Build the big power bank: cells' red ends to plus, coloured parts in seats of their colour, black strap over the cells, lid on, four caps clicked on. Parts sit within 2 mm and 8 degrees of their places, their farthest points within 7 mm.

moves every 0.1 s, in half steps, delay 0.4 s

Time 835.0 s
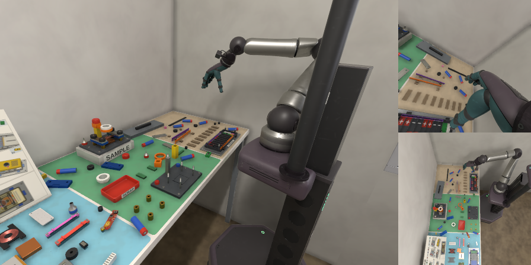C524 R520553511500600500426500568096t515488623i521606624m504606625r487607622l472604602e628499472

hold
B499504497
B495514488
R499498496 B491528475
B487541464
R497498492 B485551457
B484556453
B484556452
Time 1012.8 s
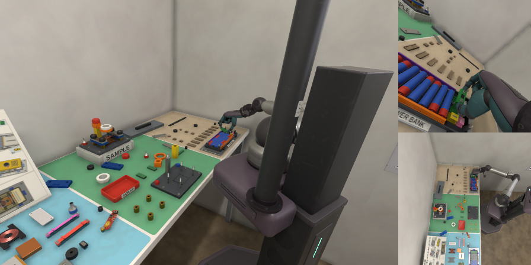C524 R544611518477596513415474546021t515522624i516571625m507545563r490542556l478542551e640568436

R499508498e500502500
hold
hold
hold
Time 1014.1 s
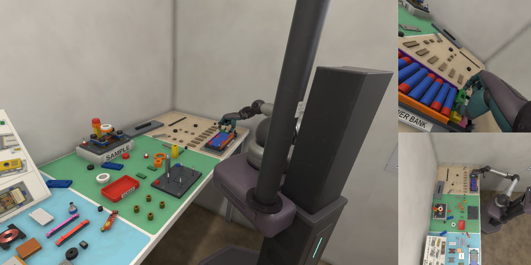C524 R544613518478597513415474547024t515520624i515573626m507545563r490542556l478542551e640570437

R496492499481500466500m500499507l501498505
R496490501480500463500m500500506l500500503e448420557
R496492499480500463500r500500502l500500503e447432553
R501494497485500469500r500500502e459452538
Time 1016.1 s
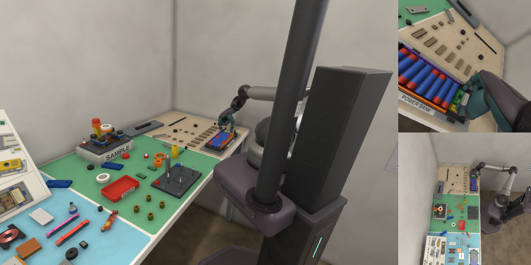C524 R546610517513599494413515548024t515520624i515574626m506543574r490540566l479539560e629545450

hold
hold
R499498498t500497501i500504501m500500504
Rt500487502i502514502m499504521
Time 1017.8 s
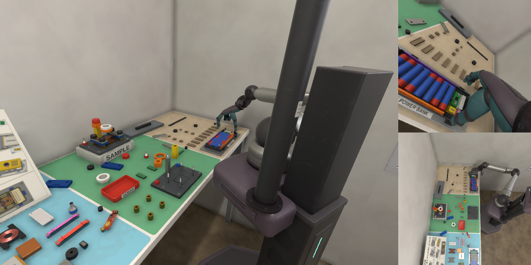C524 R545606517503600499413503548080t515499624i523593625m506594625r490540566l479539560e633549446

R416494550501502502500t500511500i500488500m500488500e436500564
R413496553501502502500t500509500i500488500m500488500e428500565
R411498554503504501500t500509500i500495500m500495500e424502561
R411498554t500505500i500496500m500495500e419502559
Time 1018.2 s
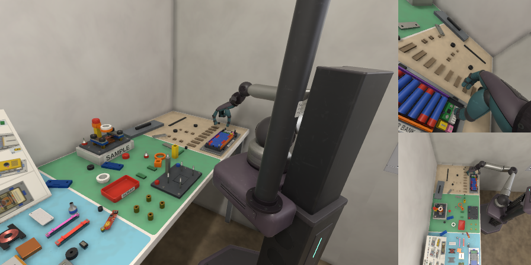C524 R535604524503600498413503549048t515515624i523577625m506578625r490540566l479539560e625547455

R411496554503502501500t500504500e416506556
R411498554501502502500t500501500i500499500m500499500e411510554
R411498554t500506499i500497499m500497499r500500499l500500499e409512548
R411498554503504501500t500502500i500499500m500499500r499500500l500499500e407510542
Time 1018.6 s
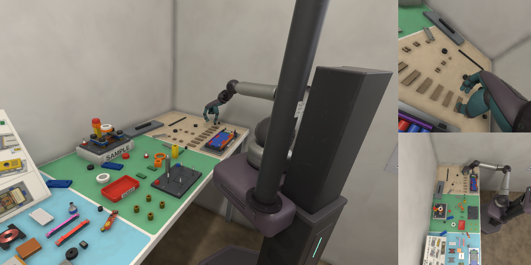C524 R520604533503600499414503550028t515525625i523567625m506568625r490540566l479539560e612547466

R411498554t500506499i500497500m500497499r500500499l500500499
R411500554t500499500i500501500m500501500r500500501l500500501
R411502554503502501500i500501500
R411504554
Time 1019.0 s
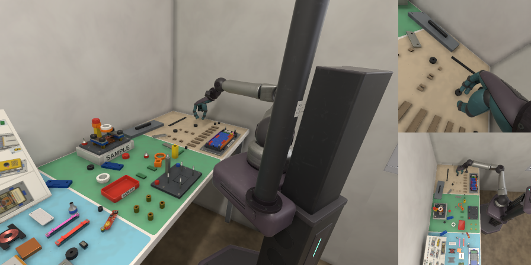C524 R504604544502600499414502551020t515529624i523564625m506565625r490540565l479539559e595549475

R416510550501502502500e383530519
R422516548501504502500
R434524541
R444528533503502501500
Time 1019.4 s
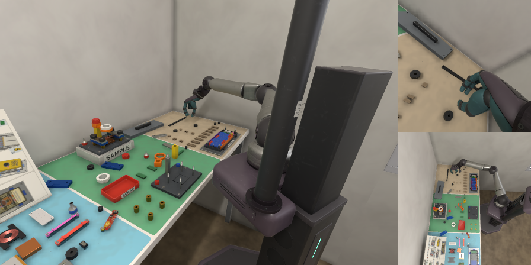C524 R488604554501600499415502553022t515529624i523565625m506565625r490540566l479539560e576551481

R463530520
R481528511
R493518505
hold
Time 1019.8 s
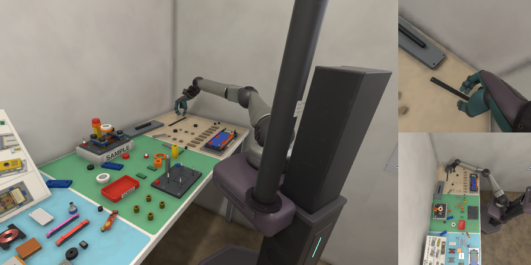C524 R475608561501600499416501554022t515528624i523565625m506566625r490540566l479539560e557556482

hold
hold
hold
hold
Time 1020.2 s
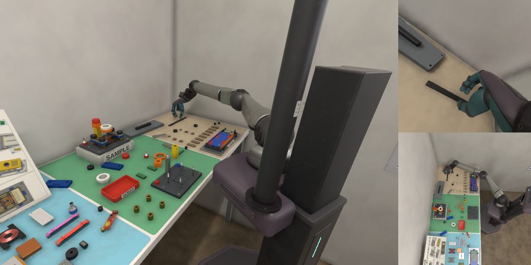C524 R472612563500600500416501554022t515528624i523565625m506566625r490540566l479539560e552559482

hold
R501496497
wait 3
R502514499501502502500
R502528499
R502536499
R501530497
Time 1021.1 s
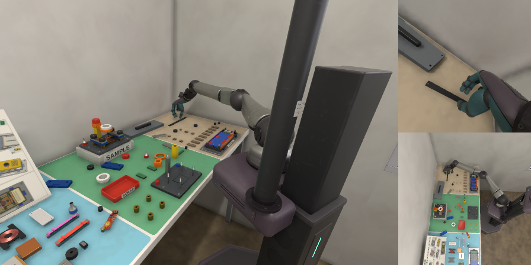C524 R472612563500600500416500554022t515528624i523565625m506566625r490540566l479539560e552559482

R501518497
R501508497
hold
hold
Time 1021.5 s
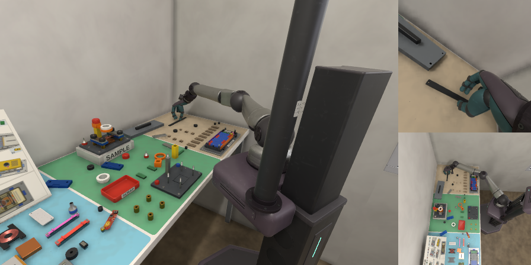C524 R472616563500600500416500555022t515528624i523565625m506566625r490540566l479539560e553561482

hold
hold
R501500497
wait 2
Rt500504500i500496500m500496500
hold
Ri500495500m500496500
Rt500505500i500495500m500496500
Rt500505500i500495500m500496500
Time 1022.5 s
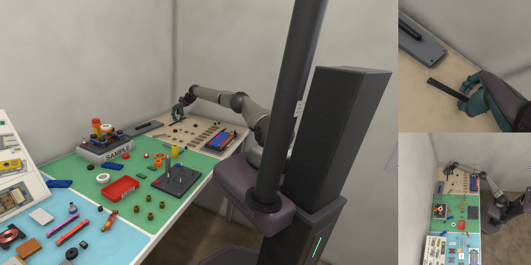C524 R472618563500600500416500555022t515529624i524565625m506565625r490540566l479539560e553562482

Rt500506500i500495500m500496500
Rt500507499i500495500m500495500
Rt500508499i500495500m500495500
Rt500504499i500499500m500498500
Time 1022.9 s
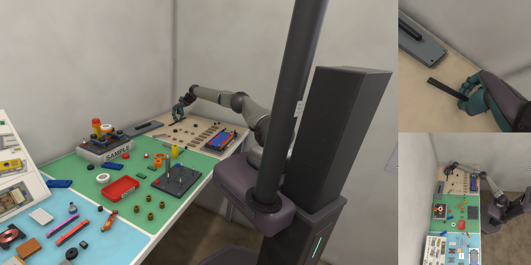C524 R473618563500600500416500555014t515530625i524558625m506560625r490540566l479539560e553562482

Rt500509497i499497498m500498498r500500499l500500499
Rt501511497r500500497l500500497
Rt501512497i499496499m500497499
Rr500500497l501500497
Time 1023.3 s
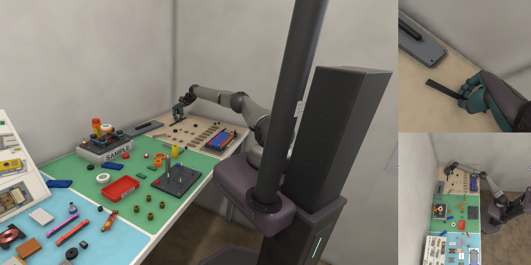C524 R472618563500600500416500555007t515532625i524554626m506555626r490540566l479539560e552562482

Rt501506498i500497499m500497499r500500497
R501496497t501508498l500501498
R501482497t501509497i499497499m499496498r500501498l500501498
R505460492t501510497r500501498
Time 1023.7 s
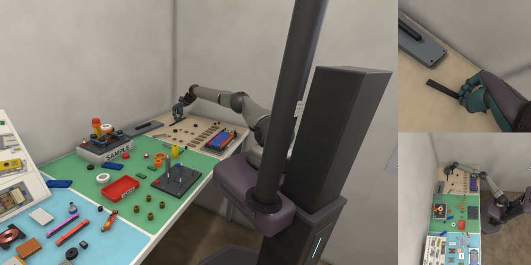C524 R472618563500600500416500555000t515539624i523552625m506555625r490540563l478539557e552562482

R517434481501500502500t501510496i499496498m499494497r500501498l500501498e541470502
R535426462501500504500t501511496i499496498r499501498
R556432437502500506500t501512495r499501498l500501498
R572452416t501513495i499496498m500492496r500501498e640454487
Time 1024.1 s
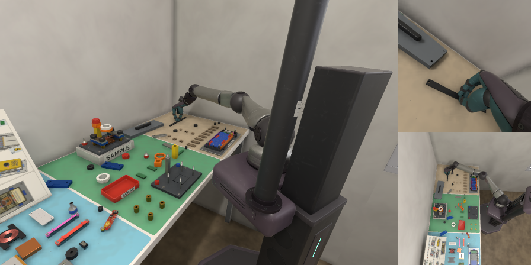C524 R472617563500600500416500555000t515540624i523551625m506555625r490541561l479540555e553560482

R582472402499500504500r500501498e648462474
R586486396499500504500l500500499e639470467
R588494396500498506500
R588498396t502513495
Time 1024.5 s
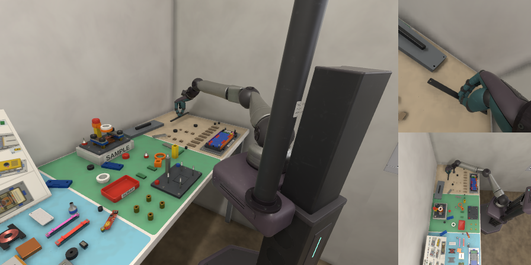C524 R479605556498600501416497555000t515541623i523549624m506556625r490542558l478541553e572552481

R586500398499498504500e619474440
R586500398499500504500e612478434
R586500396499500504500e606486429
R586500396499500504500e602490423
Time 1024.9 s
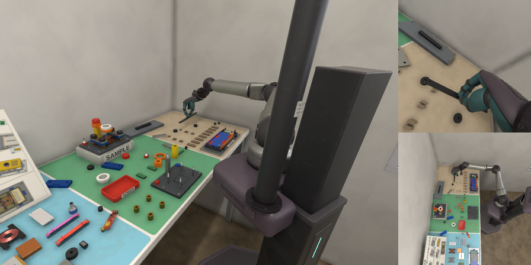C524 R494602539495600502416494554000t515541623i523549624m507556625r490543557l478542551e597546474

R584500397499498504500
R585500399499498504500
R585500399500500506500e589502400
R583502402499500504500e585510395
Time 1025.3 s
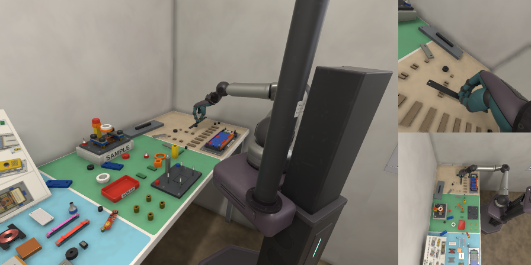C524 R509602521492600503417492554000t515541623i523549624m507556625r490543557l478542551e616542461

R575506409499500504500
R561510427
R543514448499498503500
R526514467
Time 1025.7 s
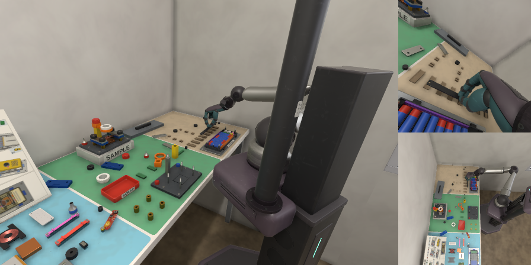C524 R524603503489599503417489554000t515541623i523549624m507556625r490543557l478542551e633542444

hold
R504502494500500500500
R499500498
hold
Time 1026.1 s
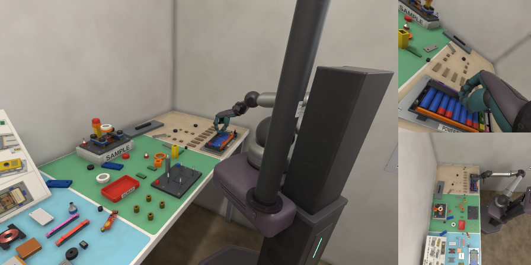C524 R534604491487599503417487554000t515541623i523549624m507556625r490543557l478542551e641544431

hold
R499502504496500501500
R500506511494500502500
R502510512
R503512509
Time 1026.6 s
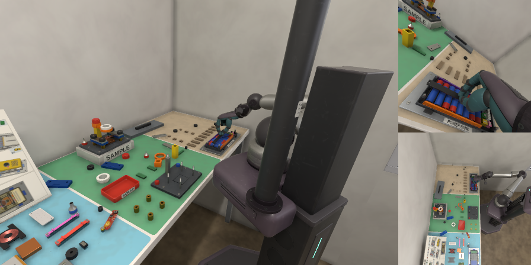C524 R535605490486599503417487554000t515541623i523549624m507556625r490543557l478542551e641544430

R504514505e499514504
R501512502e499512504
R500510500
R499508498
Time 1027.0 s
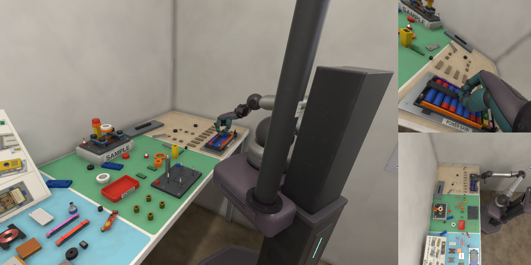C524 R536607491486599500417488554000t515541623i523549624m507556625r490543557l478542551e641546431

R499508498
R499506498
hold
hold
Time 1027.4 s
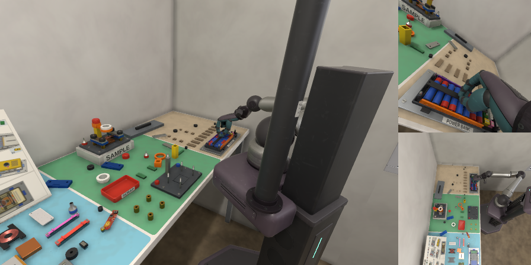C524 R536609492486599500417488554000t515541623i523549624m507556625r490543557l478542551e641548432

hold
R499500498t502510496i499498499m499493496
R499502498t501500499i501506501m500501498r500499502l500499501
Rt501489501i502513502m500509500r500498506l501498505
Rt500485501i501513501m500511500r500498508l501498507
Rt500486502i500512501m500510501
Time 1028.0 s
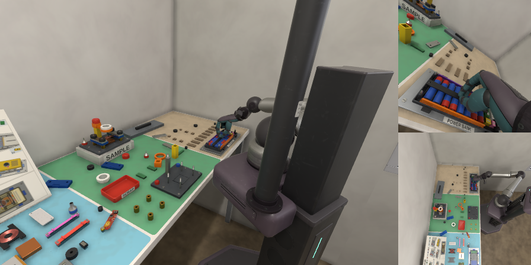C524 R536610492486599500417488554000t515541623i523549624m507556625r490543557l478542551e641548432

R499496498r500500504l500500504
R499484498t500498500i500504500r500500502
R496468499
R475462507499500498500
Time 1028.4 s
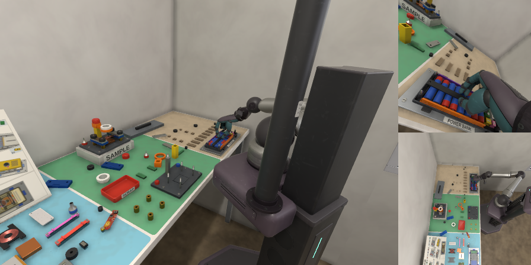C524 R536610492486599500417488554019t515530624i524562625m506565625r490540563l479539557e641548432

R450464514e465466549
R416476522499500496500e442458581
R391484529501502496500e421454599
R376492532501502496500e403454608
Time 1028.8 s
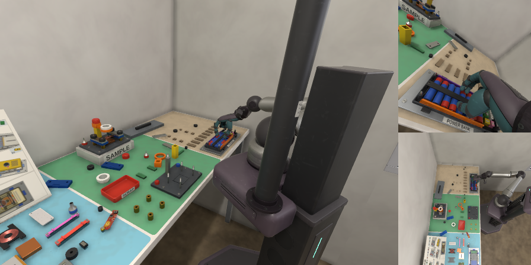C524 R535607492486599501417488554027t515526624i524567625m507568625r490540566l478539560e640545433

R369496533501500496500e390462606
R369498533501500496500e385474599
R369498533502500495500e380482591
R372498534502502495500e376488579
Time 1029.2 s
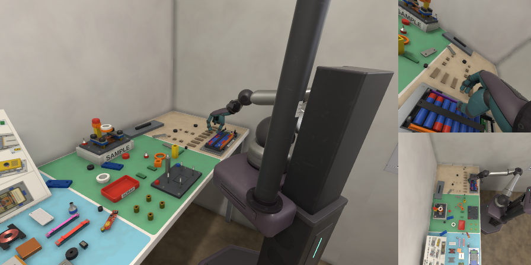C524 R521603496488599500417490555027t515526624i524568625m507568625r490540566l478539560e627538449

R372498534e374496569
R372498534501502496500e373504561
R371498532e372510553
R371498532501500496500e370514545
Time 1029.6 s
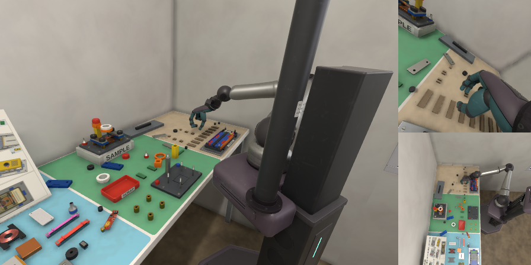C524 R497603502491600500417493555027t515526624i524568625m507568625r490540566l478539560e606534465

R372498534e368518535
R372498534502502495500e367524527
R372500534
R372500534502502495500
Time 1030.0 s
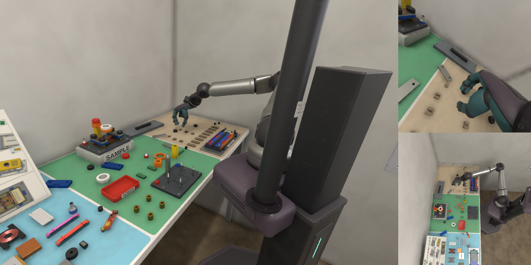C524 R475603509494600499417495555027t515526624i524568625m507568625r490540566l478539560e584535475

R374502533
R382506532501500497500
R396512529501500497500e375546484
R425518521501500497500e405544484
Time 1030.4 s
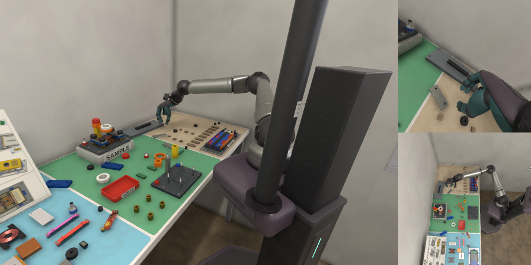C524 R452603515497600500417498556027t515526624i524568625m507568625r490540566l478539560e559540479

R454522513
R479516508
hold
hold
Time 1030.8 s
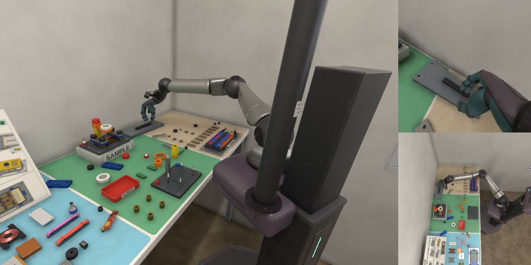C524 R431604521499600499417500556027t515526624i524568625m507568625r490540566l478539560e537547477

hold
hold
hold
hold
